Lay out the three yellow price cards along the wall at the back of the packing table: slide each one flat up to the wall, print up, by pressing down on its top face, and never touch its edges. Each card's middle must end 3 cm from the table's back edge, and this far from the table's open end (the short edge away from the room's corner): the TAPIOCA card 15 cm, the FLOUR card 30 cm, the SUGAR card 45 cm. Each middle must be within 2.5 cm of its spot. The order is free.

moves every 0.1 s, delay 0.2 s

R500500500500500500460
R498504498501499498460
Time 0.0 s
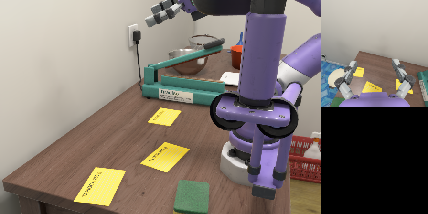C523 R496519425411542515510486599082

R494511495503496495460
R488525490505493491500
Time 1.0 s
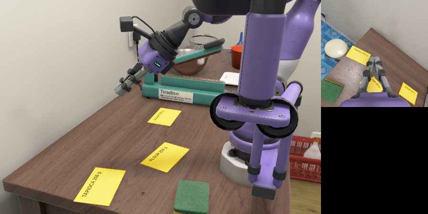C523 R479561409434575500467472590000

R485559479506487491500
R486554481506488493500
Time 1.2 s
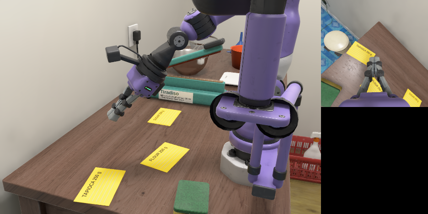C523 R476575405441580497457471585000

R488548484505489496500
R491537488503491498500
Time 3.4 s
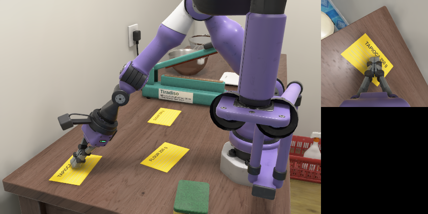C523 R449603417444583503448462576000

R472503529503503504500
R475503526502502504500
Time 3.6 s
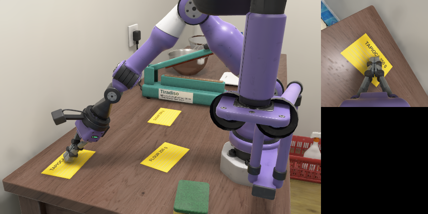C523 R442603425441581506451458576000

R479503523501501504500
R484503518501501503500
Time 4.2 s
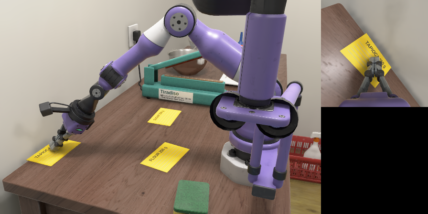C523 R433603434437577509455454576000

hold
R500502501
R500497500
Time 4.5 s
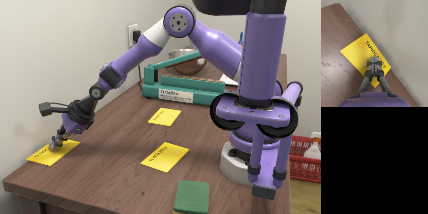C523 R433603434437577509455454576000

R501492500
R506486499500502499500
R514483499500504497500
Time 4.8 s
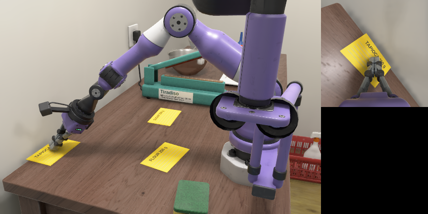C523 R433602434437577509455454576000

R530478497501506494500
R545474496501508492500
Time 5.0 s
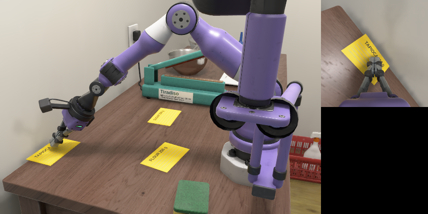C523 R435598434438578510456454577000

R557477495501510490500
R563485495500511488500
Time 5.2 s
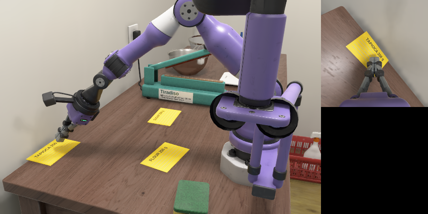C523 R446592433444581515458457580000

R566493495500511488500
R567500495501511487500
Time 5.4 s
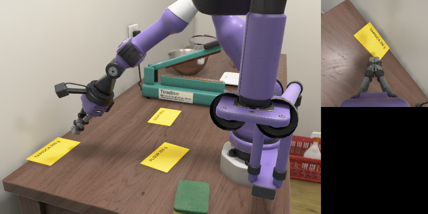C523 R456588432450585518460459582000

R567509495501511487500
R565516496500511487500
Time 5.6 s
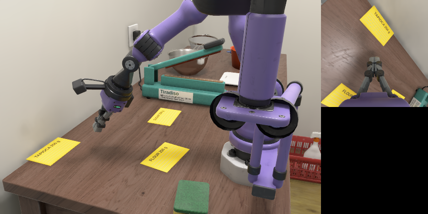C523 R470587431459588522464462585000

R557521497501510487500
R546523497501508488500
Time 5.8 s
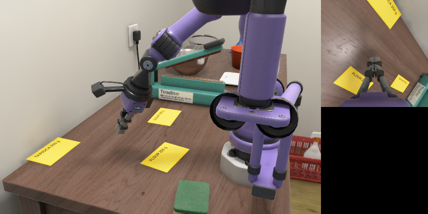C523 R488591430471592526468465588000

R532519498501506491500
R520512499501503494500
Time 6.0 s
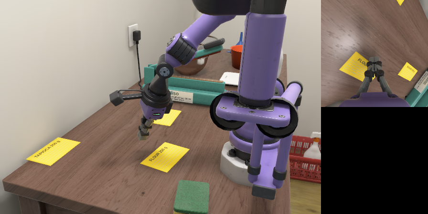C523 R496595429479594528470467590000

R509506500
R502502500
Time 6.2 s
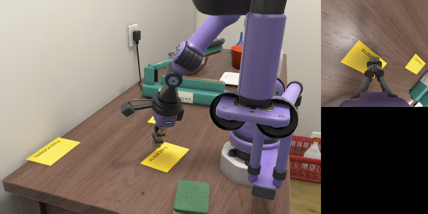C523 R503599429486594529472468590000

hold
hold
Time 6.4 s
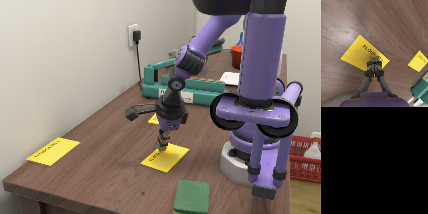C523 R504599429486595529472468590000

R503506500500499498500
R505512500501498496500
R504512500
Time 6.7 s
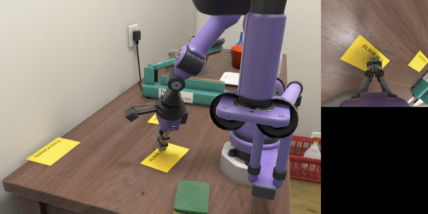C523 R504600429487595529471468590000

R501508500
R497504503500500501500
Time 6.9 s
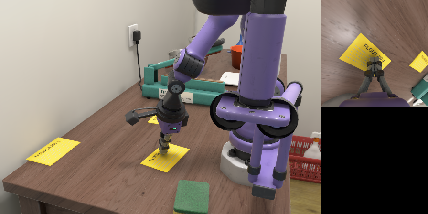C523 R505603429489595530469468590000

R492503506500500502500
R484502512501499504500
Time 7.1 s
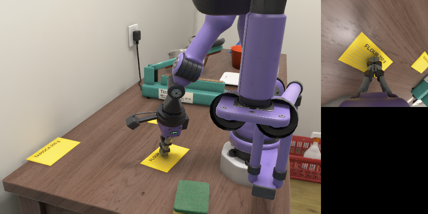C523 R505603429489595530469468590000

R478502518501499506500
R474503522501499507500
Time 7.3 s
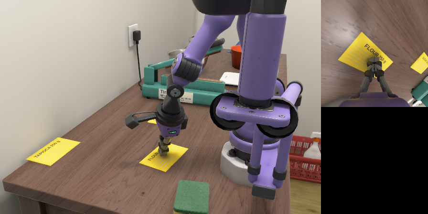C523 R502603431486594530469467589000

R471503524502499507500
R470502525502498507500
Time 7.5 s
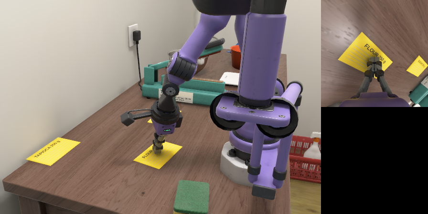C523 R498603434483594530470466589000

R470502525502497507500
R470502524502497508500
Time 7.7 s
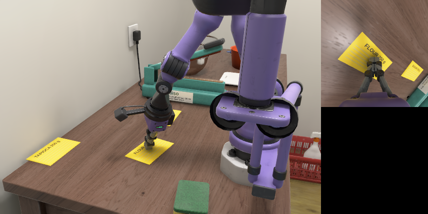C523 R490603441477592531471463588000

R470502524502497508500
R470502524502497507500
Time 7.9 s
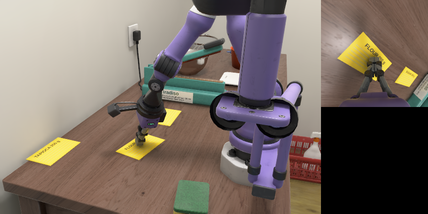C523 R485603445473591532471461587000

R469502523502497507500
R469502522501497507500
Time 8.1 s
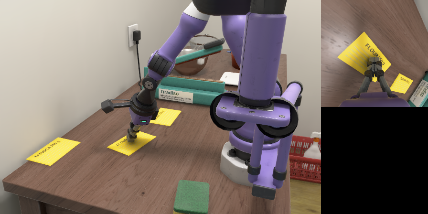C523 R479603450468589532471459586000

R468502522501496507500
R468502521502496507500
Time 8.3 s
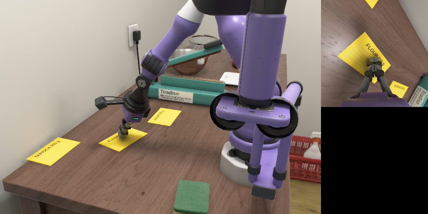C523 R472603455463587532471456585000

R468502519502496507500
R466503517501495507500
